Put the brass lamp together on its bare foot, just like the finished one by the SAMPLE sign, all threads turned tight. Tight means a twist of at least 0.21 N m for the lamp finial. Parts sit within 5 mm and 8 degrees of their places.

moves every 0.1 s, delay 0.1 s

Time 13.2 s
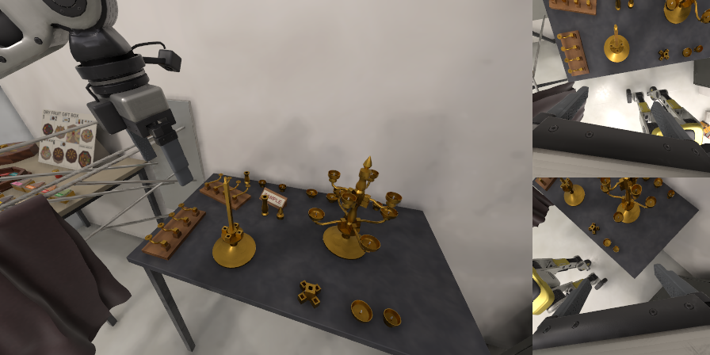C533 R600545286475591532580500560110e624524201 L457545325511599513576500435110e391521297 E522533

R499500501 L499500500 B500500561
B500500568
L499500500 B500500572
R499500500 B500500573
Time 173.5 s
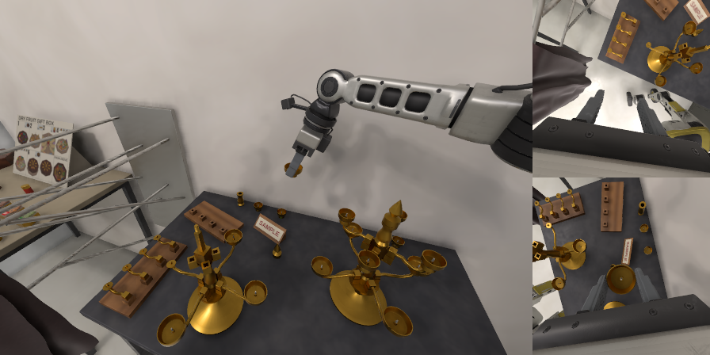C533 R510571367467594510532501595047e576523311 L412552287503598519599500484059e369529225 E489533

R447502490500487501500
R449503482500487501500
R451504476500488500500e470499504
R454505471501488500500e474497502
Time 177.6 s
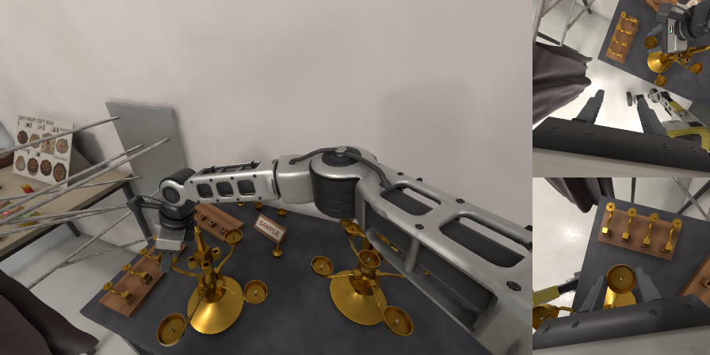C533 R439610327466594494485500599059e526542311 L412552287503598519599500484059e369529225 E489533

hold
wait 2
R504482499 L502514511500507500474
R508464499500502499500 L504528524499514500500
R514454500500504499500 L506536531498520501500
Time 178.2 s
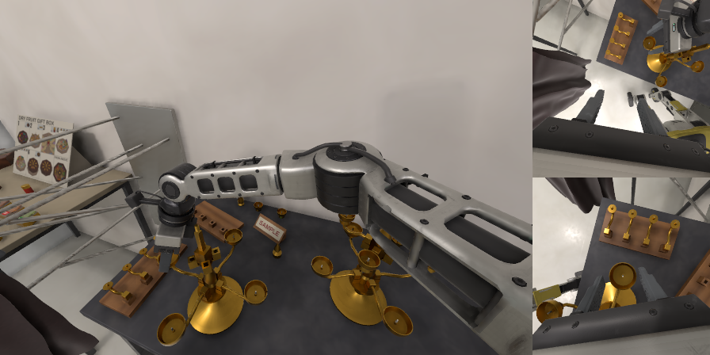C533 R441602327466594495486500599059e528537312 L412558292505598518597500474059e370530228 E489533

R519453499500506499500e523466505 L506539533499526501500
R522452498500508499500 L507541534499531501500
R524452497499510499500 L506541534499533501500
R525453498499511498500 L506541534499535501500
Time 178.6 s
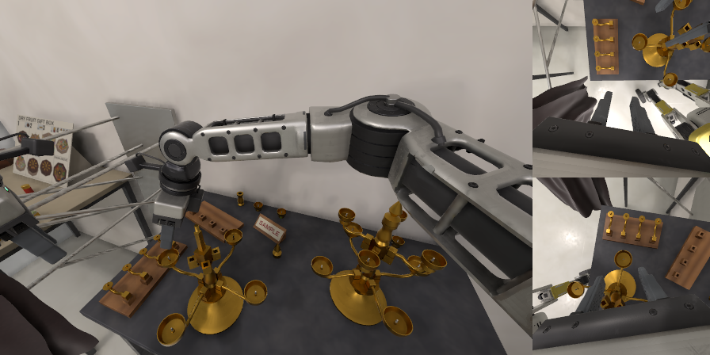C533 R450581326467594499498500600059e539523313 L415575306511599512576500435033e372534240 E489533

R526453498500511498500e523468496 L506540533499537502500e511509532
R525453498500512498500e523468493 L506540533500537502500
R526453498499513498500e522470491 L505540533500537502500
R527455498499513498500e522473490 L505541533500536503500
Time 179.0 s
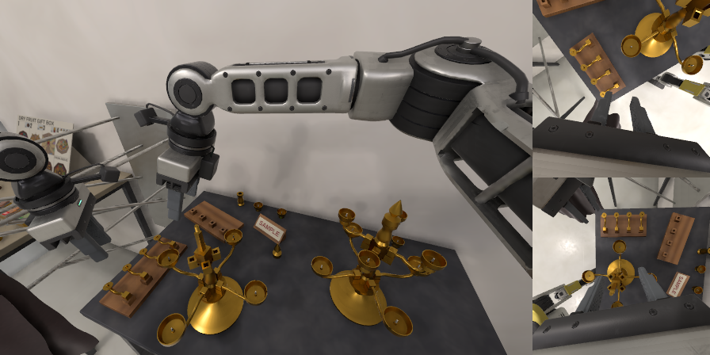C533 R460563326469595505514500599059e547513312 L417591319513599505537499407033e376538251 E489533

R529456498499513498500e523475489 L505541534501535503500
R534459496499514498500 L505540534501531502500
R540464496499515498500 L504538531501527502500
R545472496499515498500 L504534527501522502500
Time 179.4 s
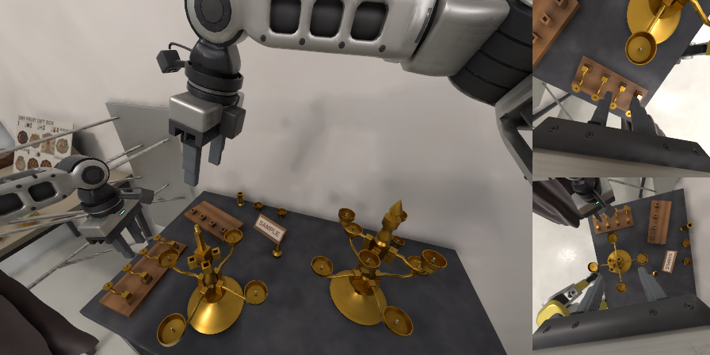C533 R474545324473596510534500594059e558502307 L420608333510599499488500401033e385545266 E489533

R549480495499514498500e539489485 L504530522501516501500
R552488495499514498500e541493483 L503524517501509501500
R553495494498514498500e542500483 L501518511501504501500
R554500494498514498500e543506483 L500510505
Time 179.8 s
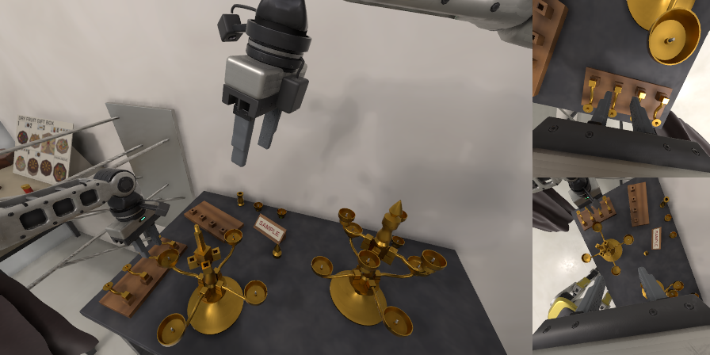C533 R499537322478597514556500583059e580497298 L421621342508600497468500405033e397552276 E489533

R554504495499514498500e542509481 L500503502500501500500
R554507494499513498500e541513480
R554509494498513498500e540517479
R553512495498512498500e538519477
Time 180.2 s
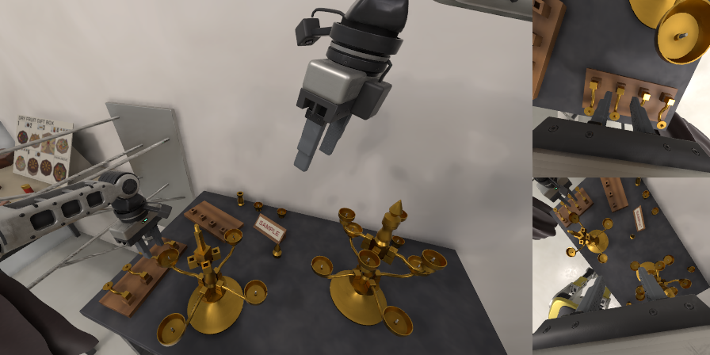C533 R520538319483597516570500571059e594501292 L421622343508600497467500406033e397552277 E489533

R552515495499511498500
R550517494499510499500
R547518494498509499500
R540517495498507499500
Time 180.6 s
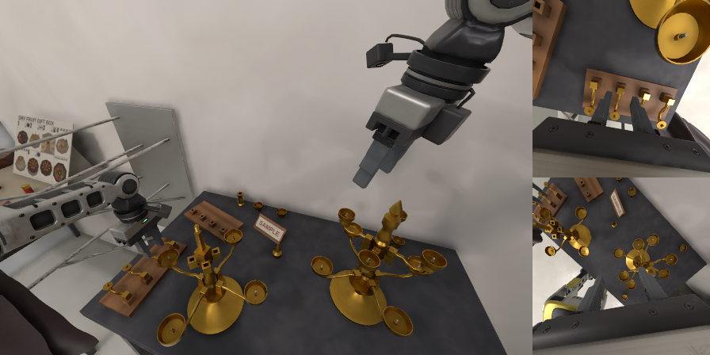C533 R542545317487598517581501559059e610512281 L421622343508600497467500406033e397552277 E489533

R533515497499506499500
R527512497500504499500
R520508498500503499500
R511504499
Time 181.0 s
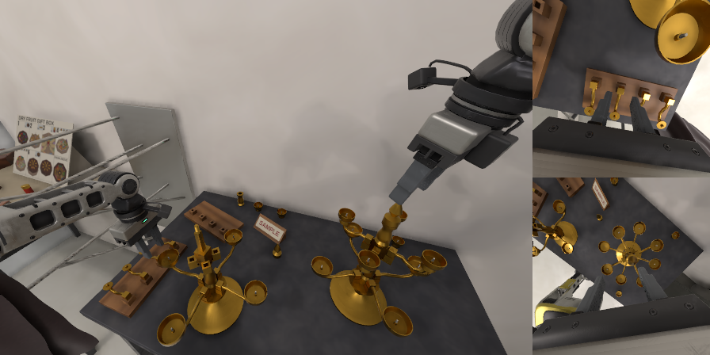C533 R556551315489598517585501552059e619522271 L421622343508600497467500406033e397552277 E489533

hold
hold
hold
hold
hold
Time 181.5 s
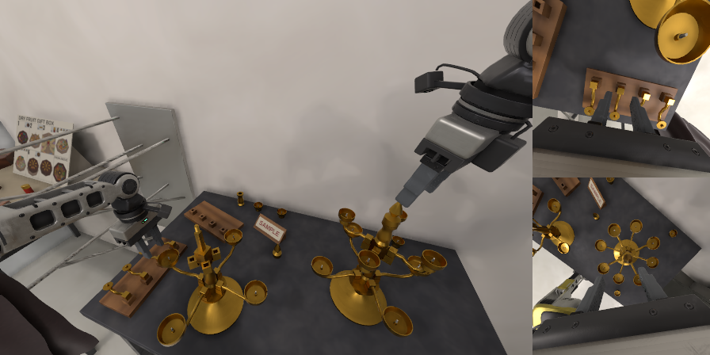C533 R558552315490598517586500551059e620524270 L421622343508600497467500406033e397552277 E489533

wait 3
L501509500
L502517500
L502520500
L501518501
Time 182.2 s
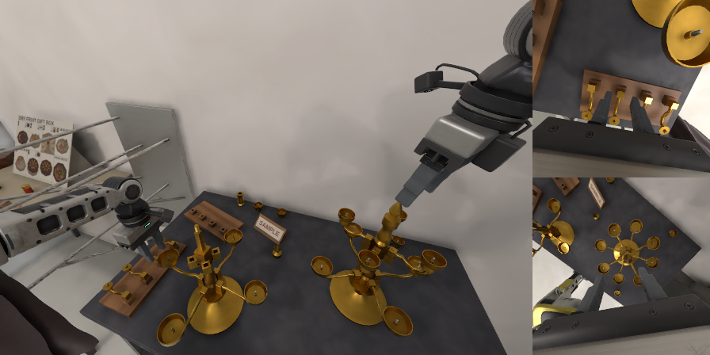C533 R558552315490598517586500551059e620524270 L422628343508600497467500406033e399555277 E489533

L500515500
L500510500
L500505500
L500502500
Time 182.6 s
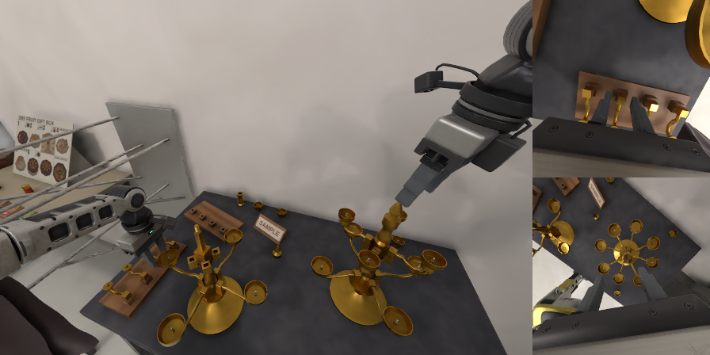C533 R557552315490598517586500551059e620524270 L422632343508600497467500406033e400557277 E489533

L500501500
L500501500500500500487
L500500500
hold
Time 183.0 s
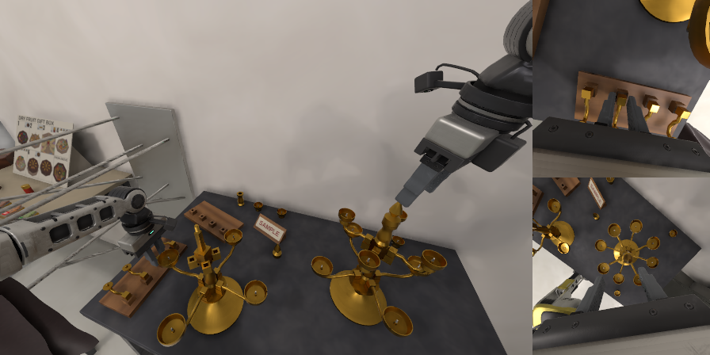C533 R557552315490598517586500551059e620524270 L422633343508600497467500406020e401558277 E489533

hold
L500500500500500500480
hold
hold
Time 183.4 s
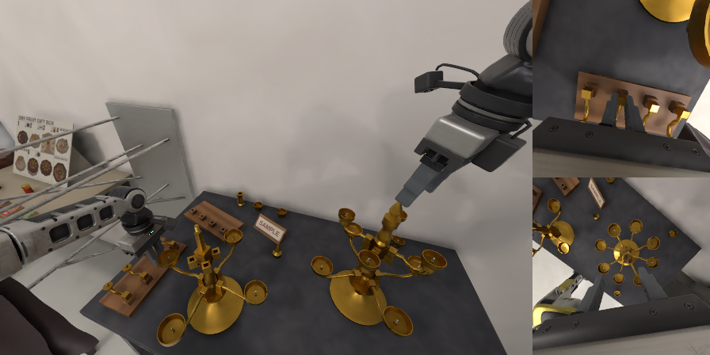C533 R557552315490598517586500551059e620524270 L422633343508600497467500406013e401558277 E489533

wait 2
L500497500
L500494500
L500488500
L500485500
L500483500e495489500
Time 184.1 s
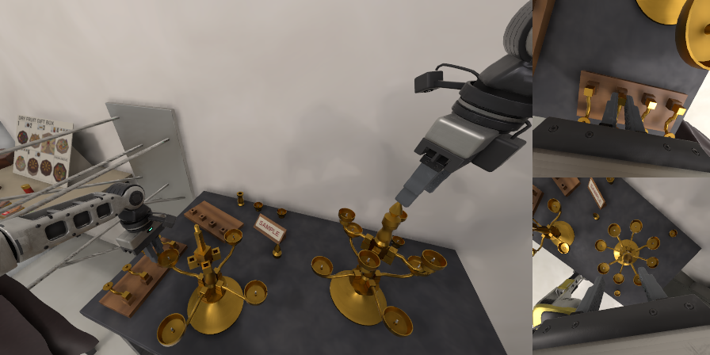C533 R558552315490598517586500551059e620524270 L422628343508600497467500406013e399556277 E489533

L500483500
L499490500
L500497500
hold
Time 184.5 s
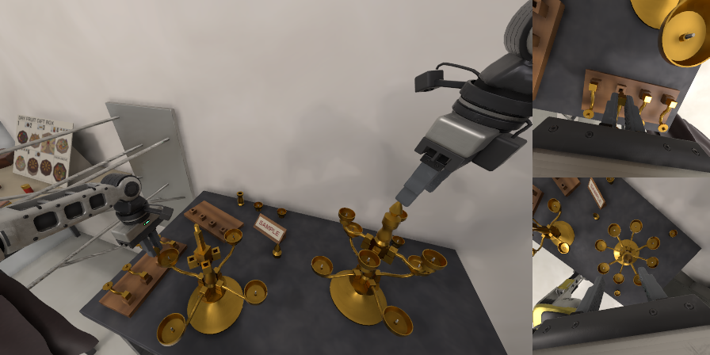C533 R557551315490598517586500551059e620524270 L421624343508600497467500406013e398552277 E489533

hold
L512487502500504500500
L525473504501508500500
L535466505501513501500
L539467504500518501500
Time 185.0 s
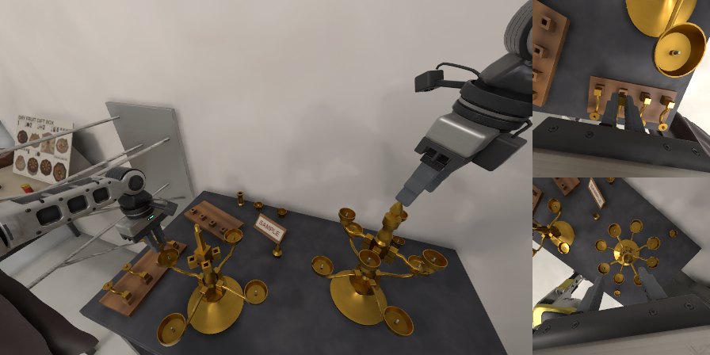C533 R558551315490598517586500551059e620524270 L427618344508600497461501408013e399550278 E489533

L542467501500522501500
L541466496501524501500e513481510
L538465488501524501500
L534465480500524500500
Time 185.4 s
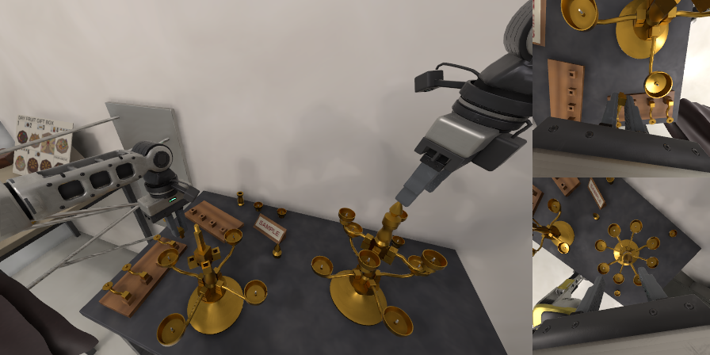C533 R557552315490598517586500551059e620524270 L446602343505600496431500427013e406542284 E489533

L529468473500522500500
L524470470501519500500
L520475470500515500500
L517482473500511500500
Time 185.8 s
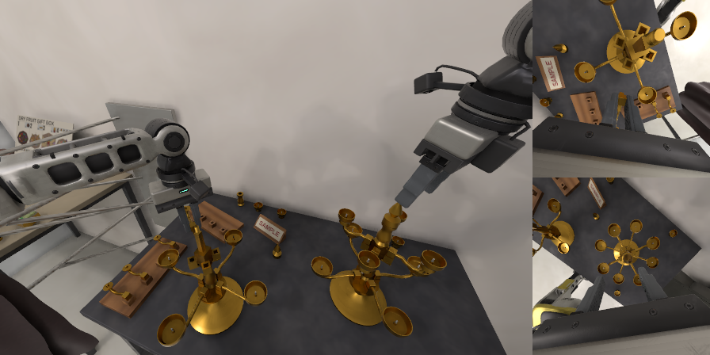C533 R557552315490598517586500551059e620524270 L457589333503600496413501450013e405537284 E489533

L513492480e499492499
Re500499499 L509501486e499497499
R500500500 L505503493499500500500
L501501498
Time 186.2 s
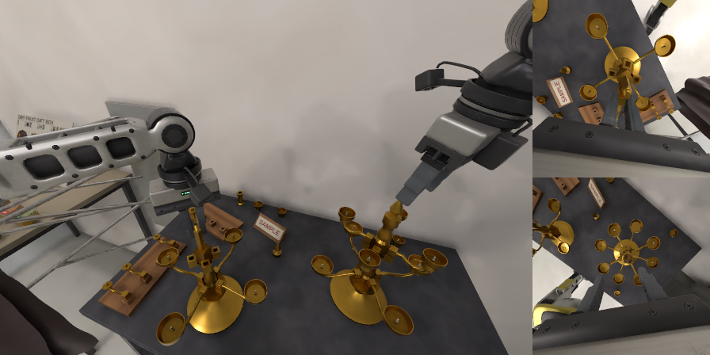C533 R558551315490598517586500551059e620524270 L463584324502600496409500459013e404534283 E489533

hold
hold
hold
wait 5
L501502500498501499500
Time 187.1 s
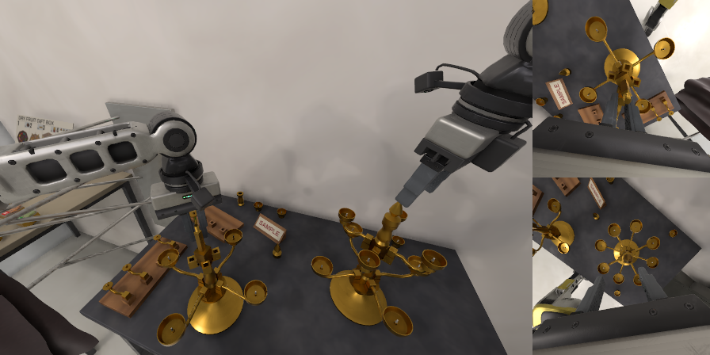C533 R558552315490598517586500551059e620524270 L464585323502600496409500459013e404535283 E489533

L501504500496501497500
L500505501496501497500
L500505500498500499500
L500505499
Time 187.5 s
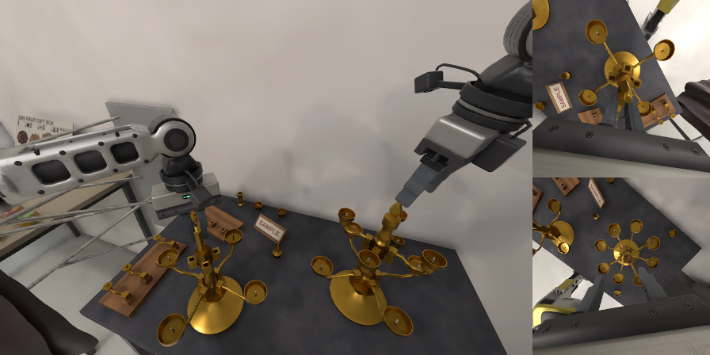C533 R558552315490598517586500551059e620524270 L464587323505599491408501460013e405537284 E489533

L500505499501500501500
L500505500502500501500
L500506500
L500506500501500501500
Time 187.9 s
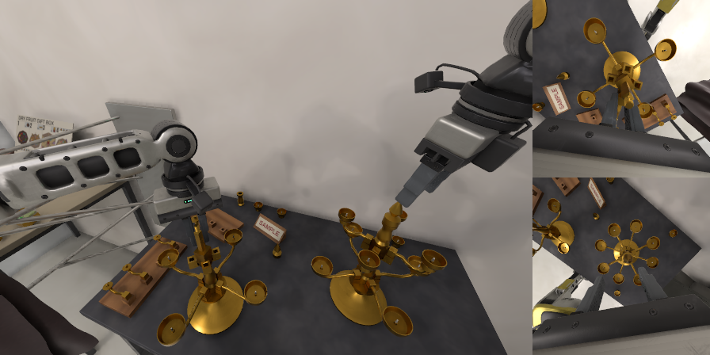C533 R558552315490598517586500551059e620524270 L464589323504600492408501460013e404537284 E489533

L500505500501500501500
L500503500501500500500
L500502500
hold
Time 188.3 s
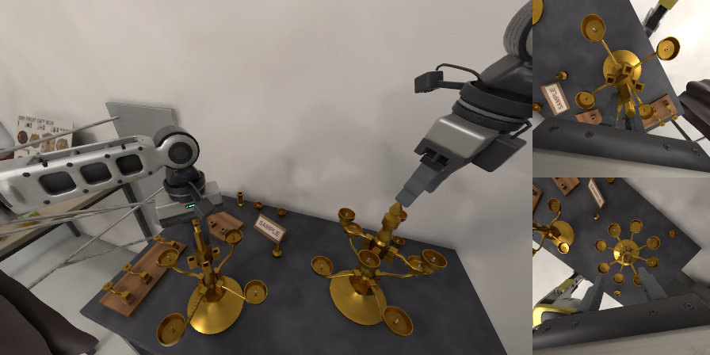C533 R558552315490598517586500551059e620524270 L464591323504600493408501460013e404538283 E489533

hold
L500500500500500500511
hold
hold
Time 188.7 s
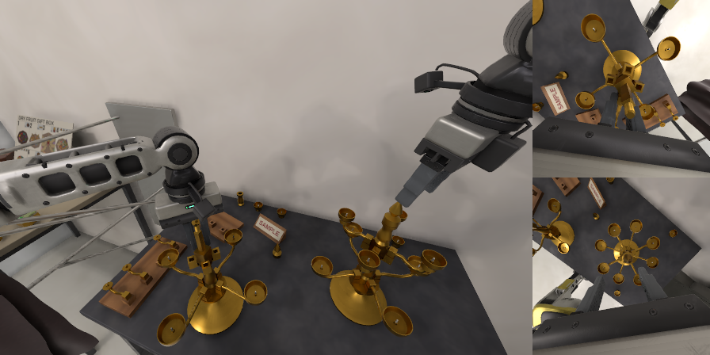C533 R558552315490598517586500551059e620524270 L464591323504600493408501460024e404538283 E489533

hold
L493486502
L483474504500498500500
L469478505499493499500
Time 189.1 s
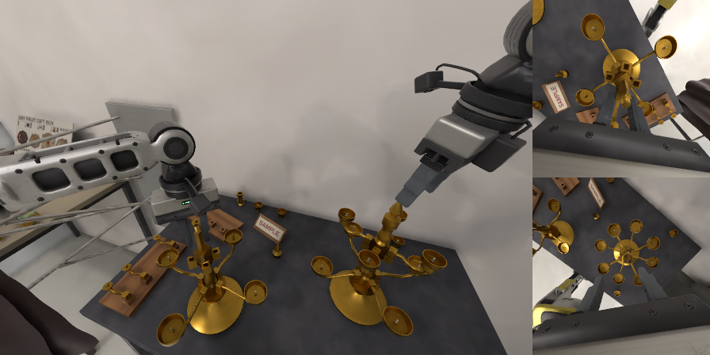C533 R557552315490598517586500551059e620524269 L462587324504600494409501459024e403537283 E489533

L458492505497488498509
L455506505495483498500e478501482
L457518505495480497500
L462527505496479497500
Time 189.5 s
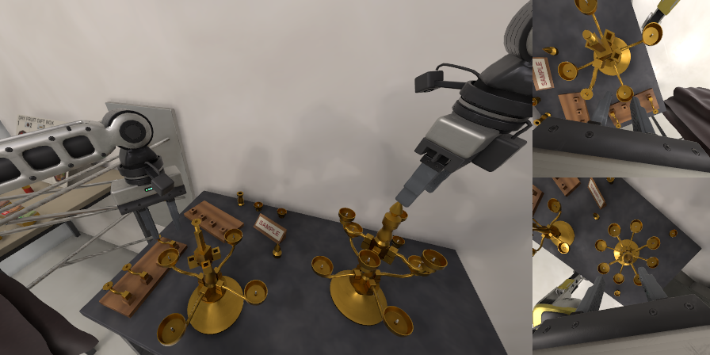C533 R558551315490598517586500551059e620523270 L444585326508599490419501441033e395535277 E489533

L465534505496478496500
L468537504496478496500
R500500500 L471538504496478496500
L474538504497480496500
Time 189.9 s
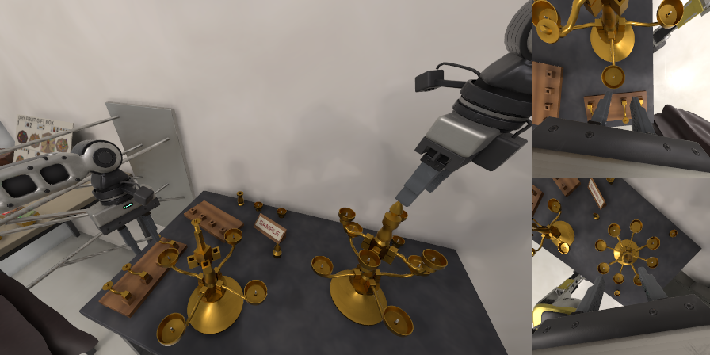C533 R558551315490598517586500551059e620524270 L428602328520597488446500416033e388545269 E489533

L476536504498483496500
L479531504499487497500
L483527503500491498500e499508496
L488522502500495499500
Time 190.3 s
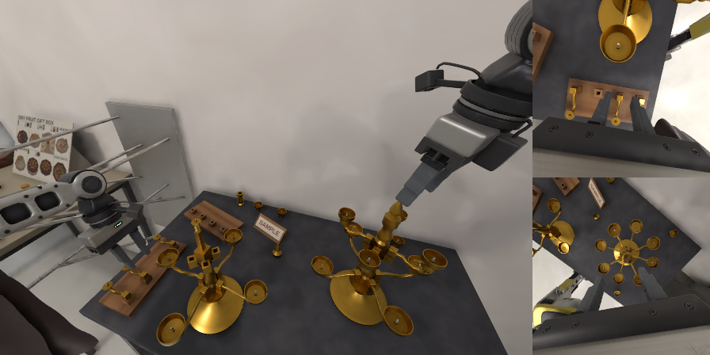C533 R558551315490598517586500551059e620524270 L419615330527596490464500407033e387550267 E489533

L492517501
L497509501500499500500
hold
L500500500
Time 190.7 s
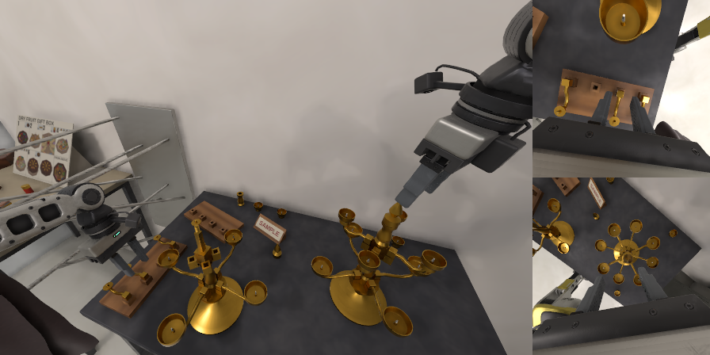C533 R558552315490598517586500551059e620524269 L417622330528596491467500406033e387553266 E489533

hold
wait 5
L501508500
L501516500
L501519500
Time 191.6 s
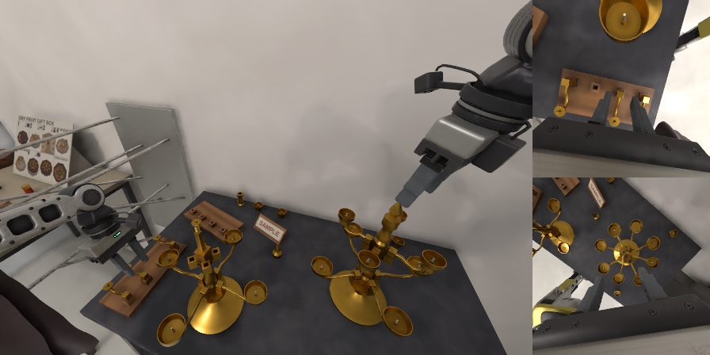C533 R558552315490598517586500551059e620524270 L417623330528596491467500406033e388554266 E489533

L501518500
L500514500
L500510500
L500505501
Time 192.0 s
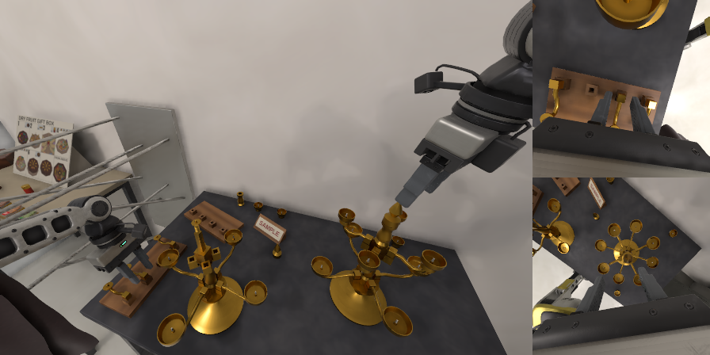C533 R558552315490598517586500551059e620524269 L417631330528596491467500406033e389557267 E489533

L500502500
hold
hold
L500500500500501500487
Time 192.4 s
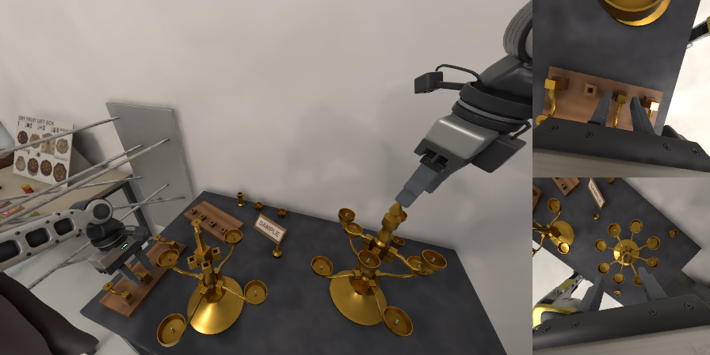C533 R558552315490598517586500551059e620524270 L417632330528596491467500406033e390558267 E489533

hold
L501500500500500500500
hold
L500500500
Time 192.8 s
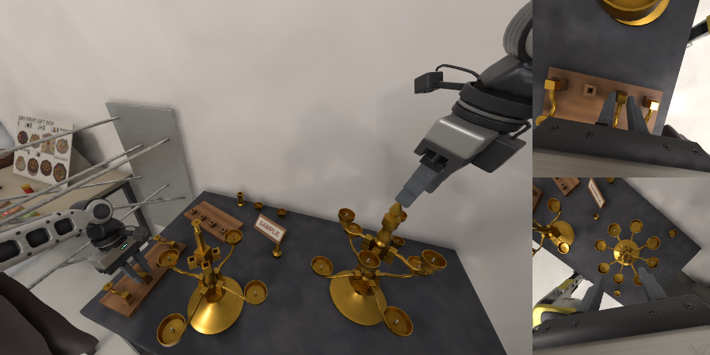C533 R558552315490598517586500551059e620524270 L417632330528596491467500406020e390558267 E489533

L499500500500500500480
hold
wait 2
L500499500
L500497500
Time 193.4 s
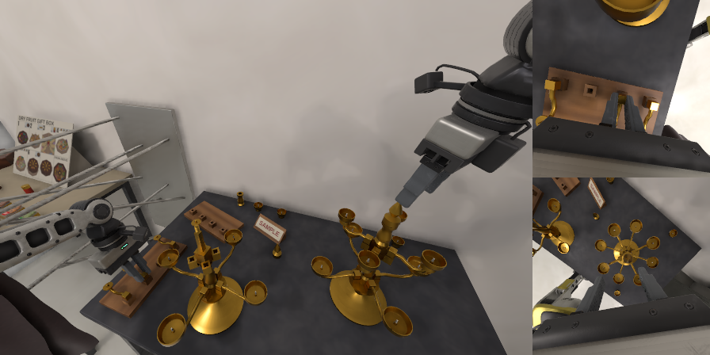C533 R558552315490598517586500551059e620524270 L417632330528596491467500406013e390558267 E489533

L500493500
L500488501
L500485500
L500484500
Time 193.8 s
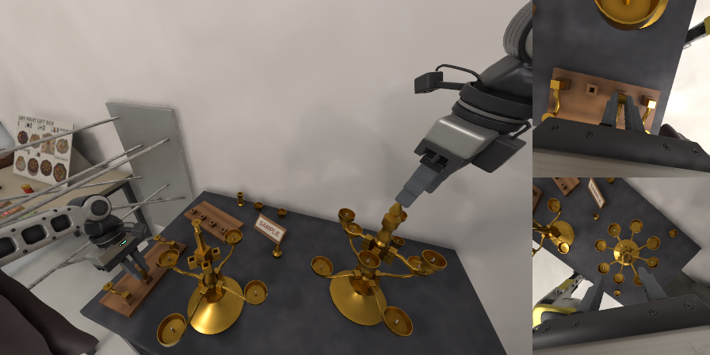C533 R558552315490598517586500551059e620524269 L417628330527596491467500406013e389556267 E489533

L500484500
L500490500
hold
L500500500
